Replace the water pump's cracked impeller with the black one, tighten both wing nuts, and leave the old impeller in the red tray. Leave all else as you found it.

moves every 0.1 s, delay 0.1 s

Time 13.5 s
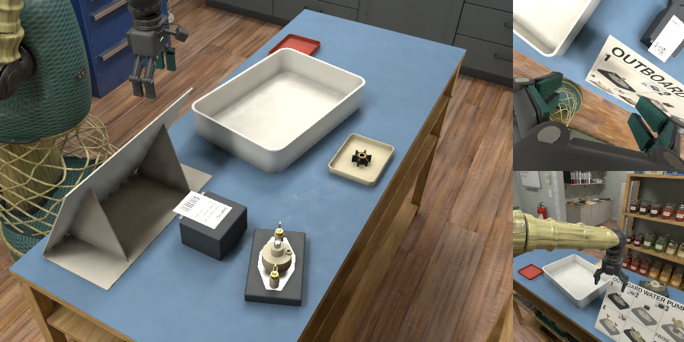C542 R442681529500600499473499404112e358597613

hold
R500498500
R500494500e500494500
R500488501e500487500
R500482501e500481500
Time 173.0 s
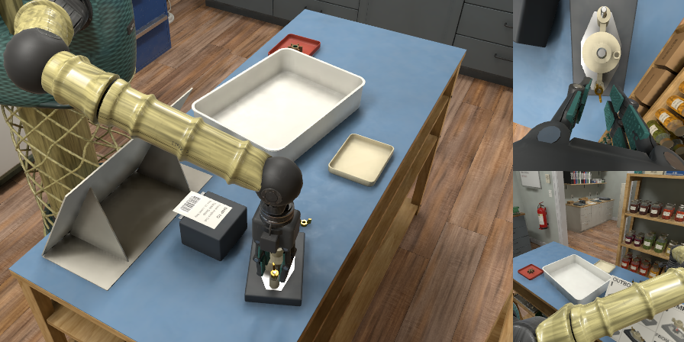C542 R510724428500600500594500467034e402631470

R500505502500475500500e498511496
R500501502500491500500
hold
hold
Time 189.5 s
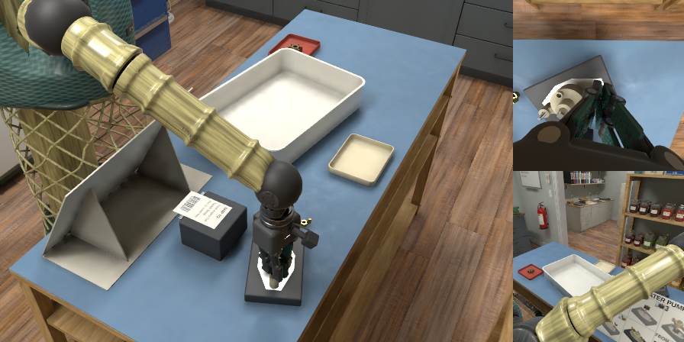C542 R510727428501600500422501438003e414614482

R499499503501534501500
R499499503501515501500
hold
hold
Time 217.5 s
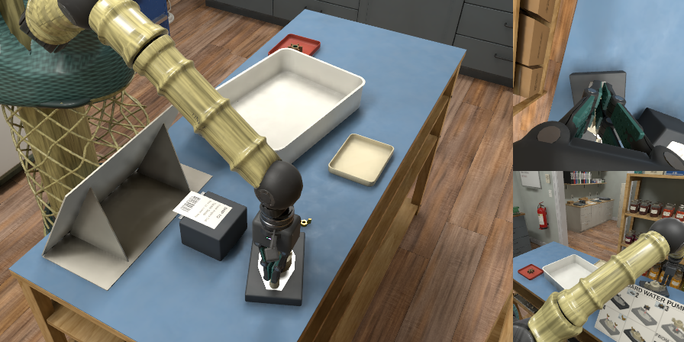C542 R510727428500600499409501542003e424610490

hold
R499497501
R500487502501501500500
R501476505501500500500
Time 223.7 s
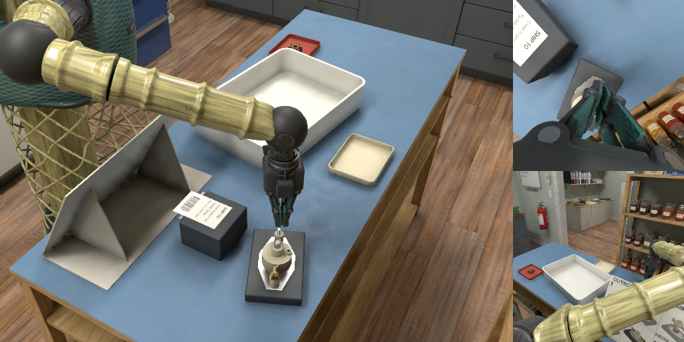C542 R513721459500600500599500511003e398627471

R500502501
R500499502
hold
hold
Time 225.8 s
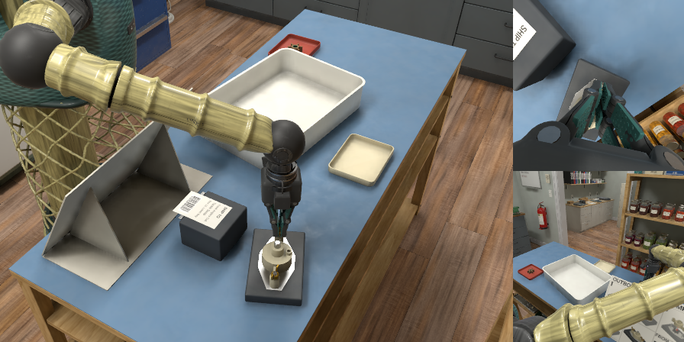C542 R513727459500600501600500504003e399629470

R500500500499553500500
R500500500500552501500e508486508
R500501501500552501500
R499501501500553501500e508485509
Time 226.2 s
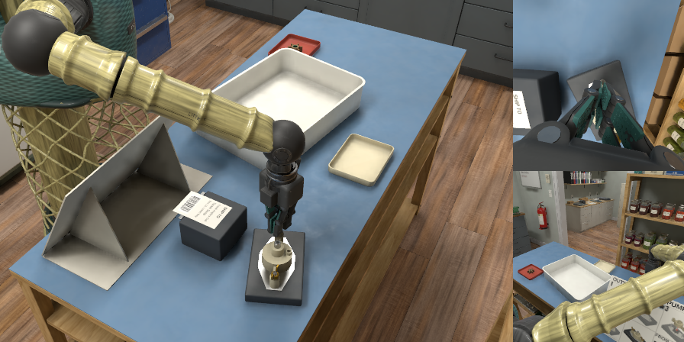C542 R513727458501600500566500425003e401624473

R499501501500552501500
R499501501500552501500e510484512
R499501501500553501500
R499501501500553501500e512483514
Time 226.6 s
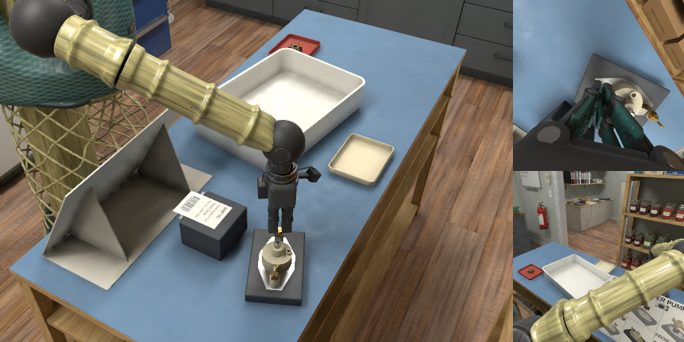C542 R513727458501600500494500400003e405617477

R499501502500553501500
R499501502500553501500e515482516
R499501502500552501500
R499501502501552501500
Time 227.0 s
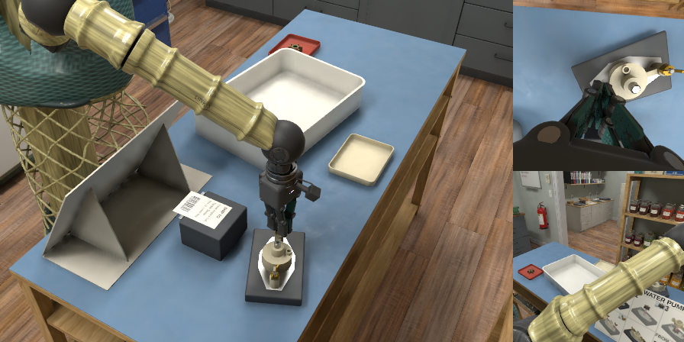C542 R513727458501600499425500433003e410610483

R499501502501549501500e517484519
R499501502501531501500
hold
hold
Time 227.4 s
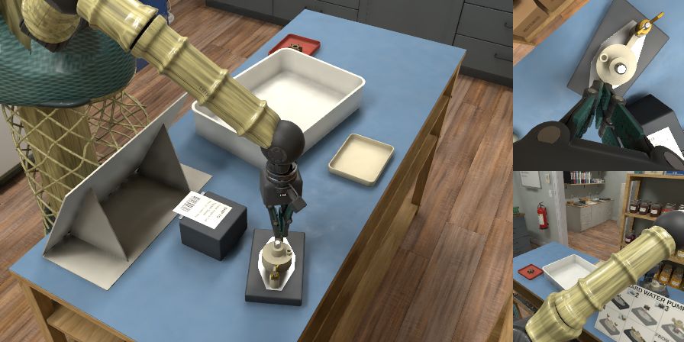C542 R513727458501600499401501484003e417603491

hold
R500499501500500500500
hold
hold
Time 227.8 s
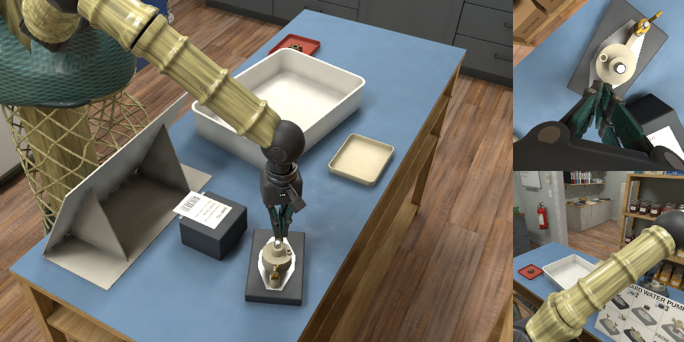C542 R513727458501600499401500485003e417603491

hold
R500500501500500500528
R500500502
R500500503
R500500502501499500500
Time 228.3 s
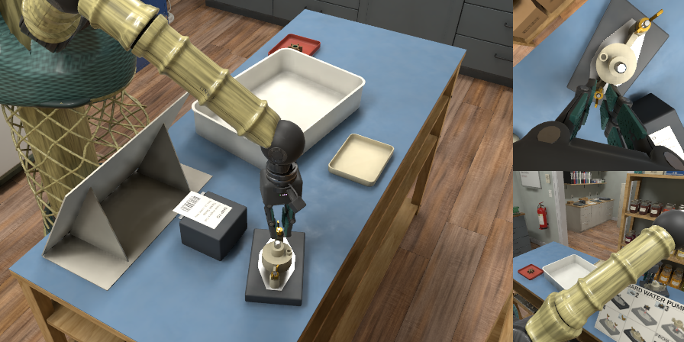C542 R513727458501600499401500485031e417603491

hold
R500499500500500500500
R500497501500495500500
R500494502500483500500
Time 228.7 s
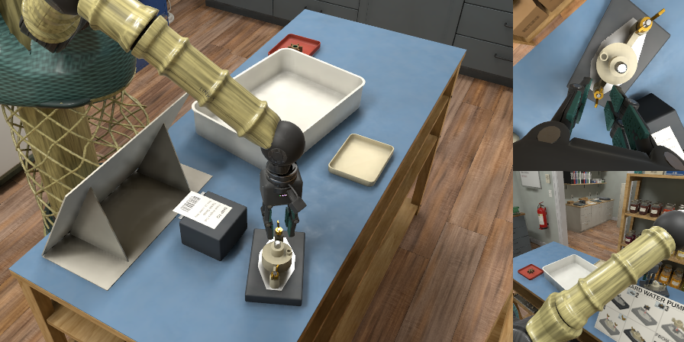C542 R513727458500600500401500483034e417603491

R499492501500469500500e487508488
R500492500500455500500e483513483
R500494500500446500500e481518480
R500495501500443500500e482519481
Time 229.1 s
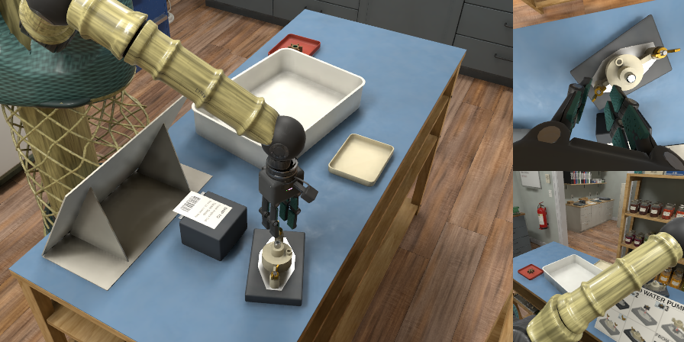C542 R513724458500600500424500436034e412606486

R500497501499443500500e484519483
R500498501500444499500
R500500501500445500500
R500500500500445500500e490518487
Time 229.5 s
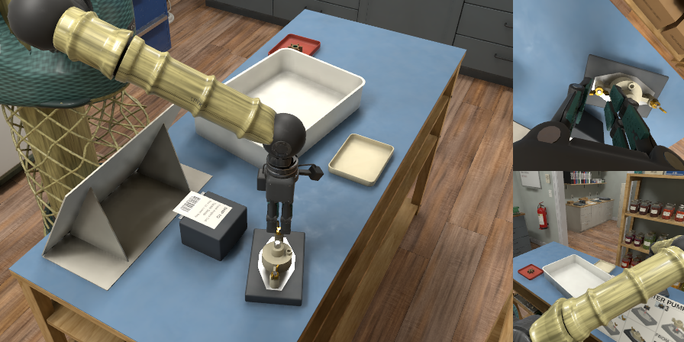C542 R513723458500600500498500400034e405614479

R500499501500446500500
R499499500500446500500e491518489
R500500501500446499500
R500502501500447499500
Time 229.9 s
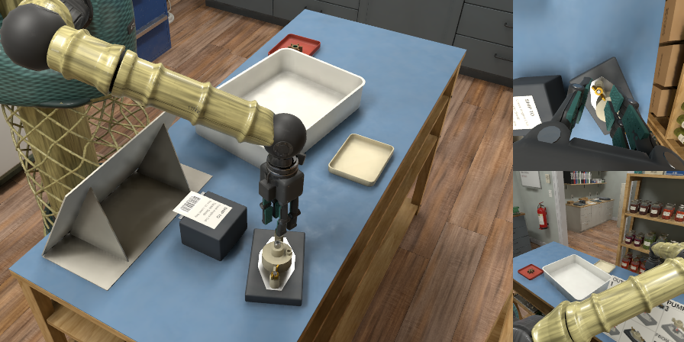C542 R513723458500600500571500430034e401622474

R500502501500447500500e495514493
R500505501499451500500
R500508501500455500500
R500506501500471500500
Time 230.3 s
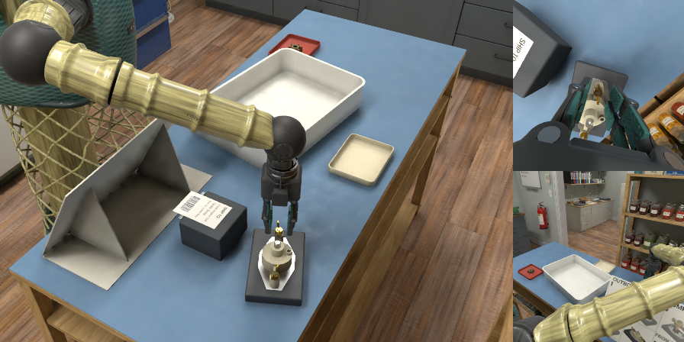C542 R513725458500600500600500498034e399628471

hold
R500499501500498500500
hold
hold
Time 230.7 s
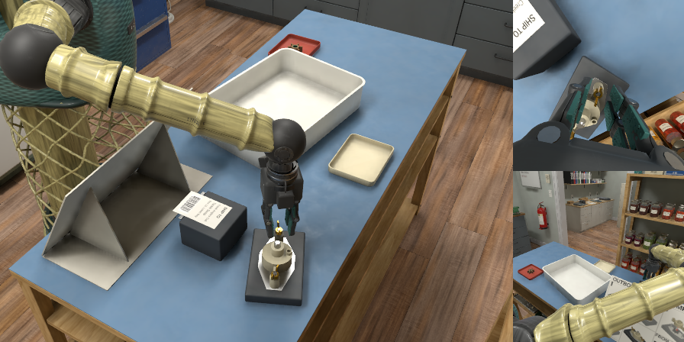C542 R513726458500600500599500516034e399629470

R499500501500500500466
hold
R500499501
hold
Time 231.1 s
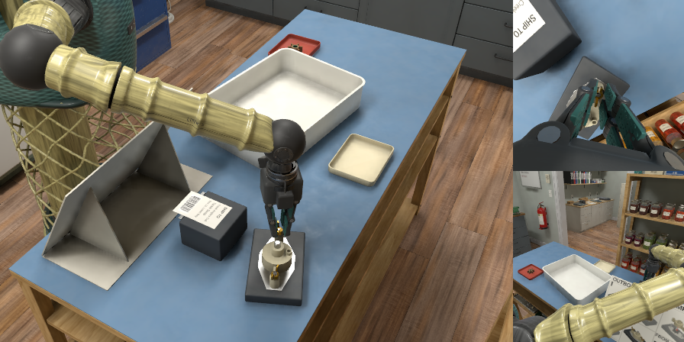C542 R513727458500600500599500516015e399629470

hold
hold
R500499500500502499500e498503498
R500499500500518499500e499499500
R501499500500538500500
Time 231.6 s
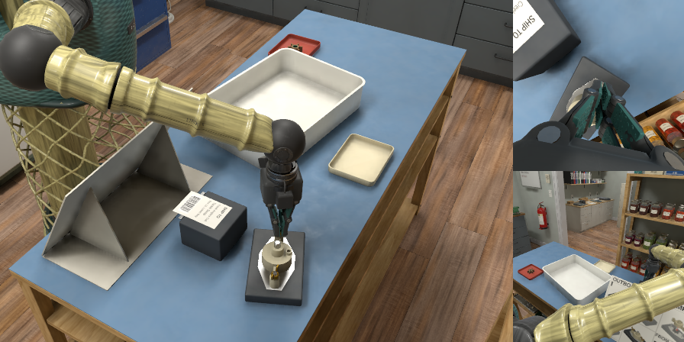C542 R513727458500600500599500512003e399630470

R501499501500550500500e506489506
R501499501500553500500
R501499500500554500500e506487507
R501499500500553501500
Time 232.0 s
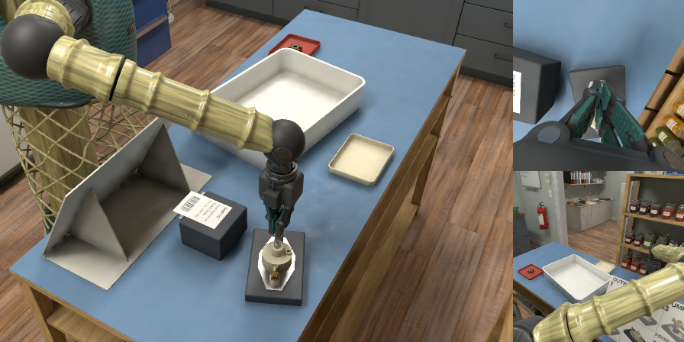C542 R513727458500600500582500443003e401626472

R500499501500553500500e508486508
R500499501499553500500
R500500501500553501500e510484511
R500500501500553500500
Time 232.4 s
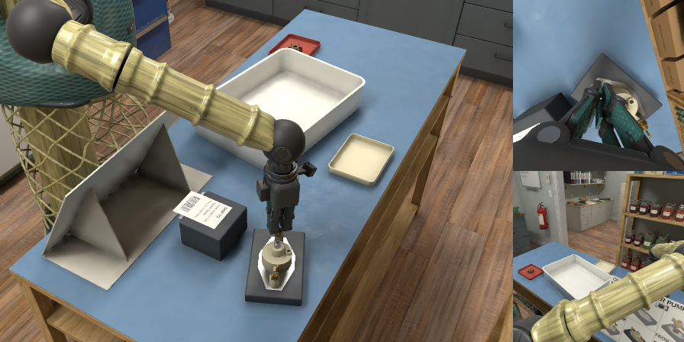C542 R513727458500600500528500404003e404619476

R500500501500552501500e512484513
R500500501500552501500
R500500501500553501500e514482516
R500500501500553501500
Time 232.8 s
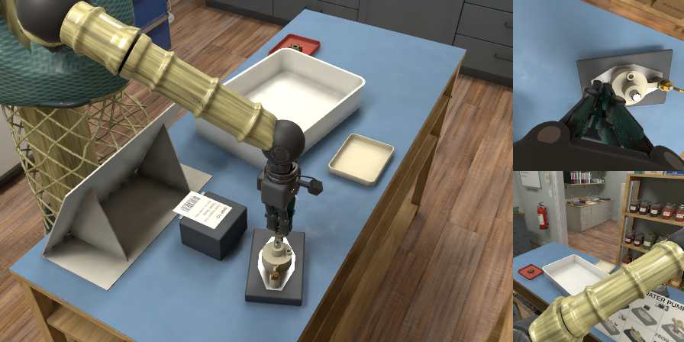C542 R513727458501600500443500418003e409612481

R500500501500552501500e516483518
R500500501500551501500
R500500501500536500500
hold
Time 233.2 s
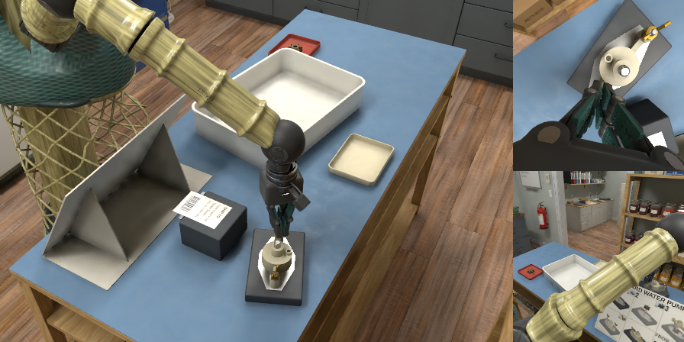C542 R513727458500600499402500479003e415604489

R500500501501502500500
hold
R500499501500500500500
hold
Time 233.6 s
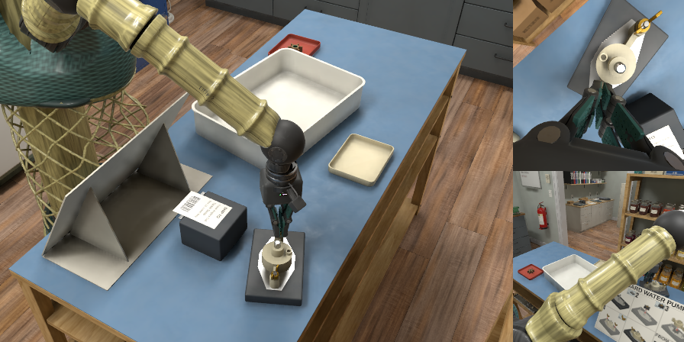C542 R513727458500600499401500484003e417603491

hold
hold
R500499501500500500528
hold
hold
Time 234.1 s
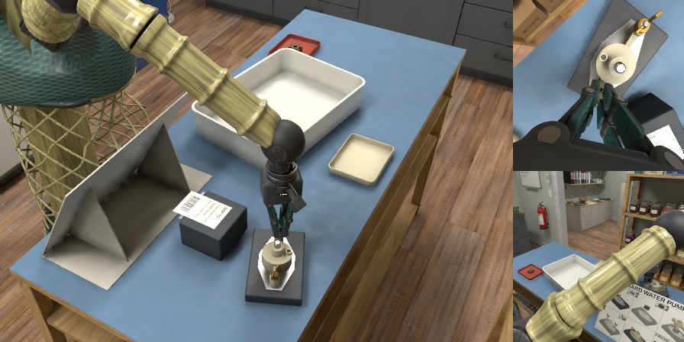C542 R513727458500600499401500485017e417603491

R500499501
R500499501500499500500
R500498501500491500500
R500496501500479500500
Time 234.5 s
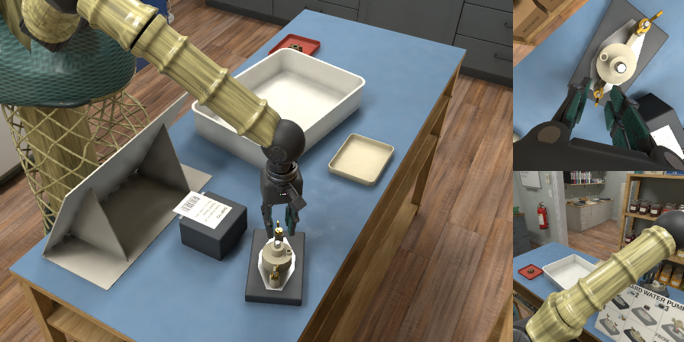C542 R513727458500600500402500483034e417603491

R500494501500465500500e486511486
R500493500500452500500e482516481
R500494500500445500500e482518480
R500496501500442500500e483519481
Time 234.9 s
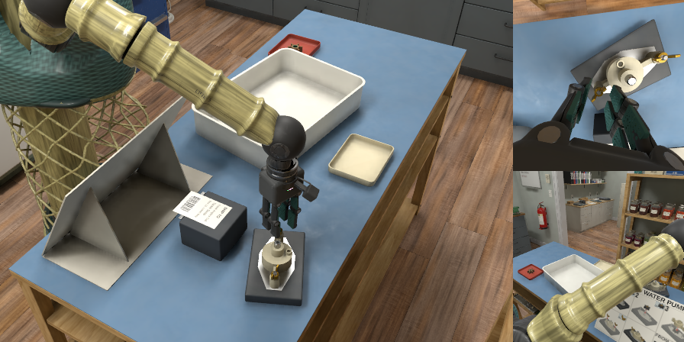C542 R513724458500600500427500431034e411607485

R499498501500443500500e486520483
R500499501500445500500
R500499501500445500500e489519487
R500499501500445500500
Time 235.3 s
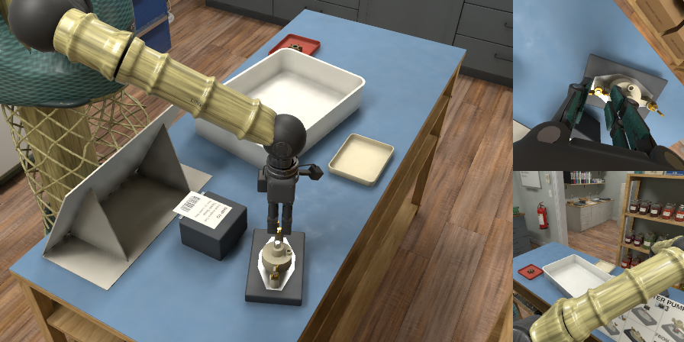C542 R513723458500600500503500400034e405615478

R500500500500445499500
R500499501500445499500e491516489
R499500501500445500500
R500502501500447500500e494516492
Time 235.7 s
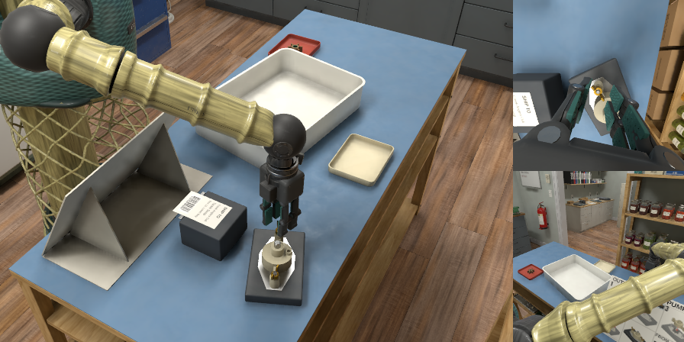C542 R513723458500600500575500434034e401622473

R500504501499448500500
R500507501499452500500
R500507501500460500500e498513494
R500505501500476500500e497511495
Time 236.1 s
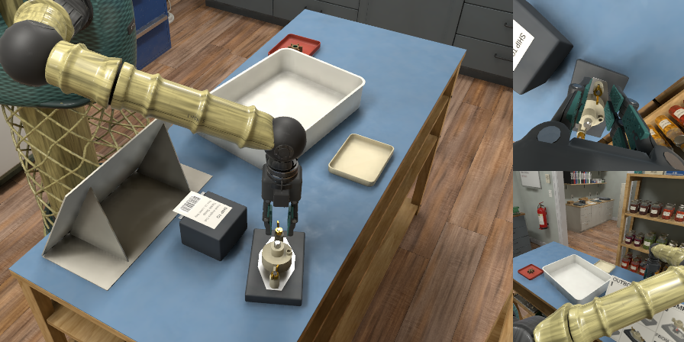C542 R513726458500600499600500502034e400628471

Re498504498
hold
hold
hold
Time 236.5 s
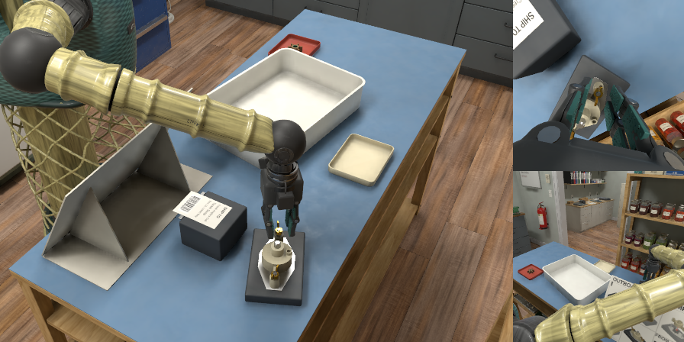C542 R513727458500600499599500516034e399630469

R500499501500500500466
hold
hold
hold
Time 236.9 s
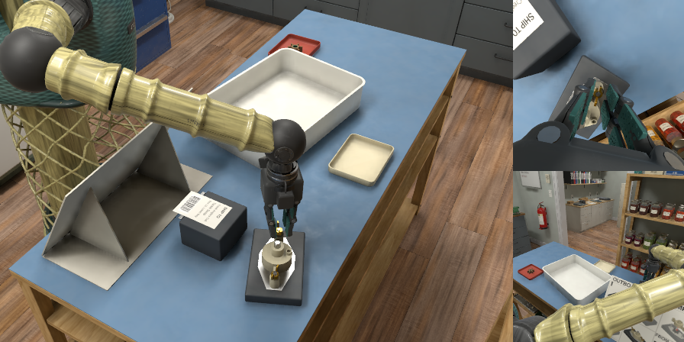C542 R513727458500600500599500516010e399630469

hold
hold
hold
R500499501500514500500
R500499501500535500500
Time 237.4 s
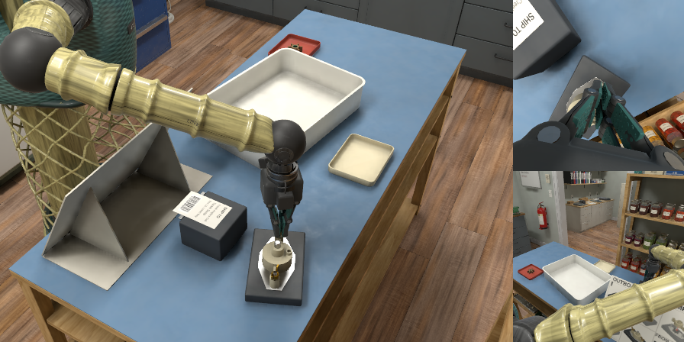C542 R513727458500600500599500513003e399631469

R499499501500548500500
R499499501500552500500e504488506
R499499501500552500500
R500499501500552500500e505488507
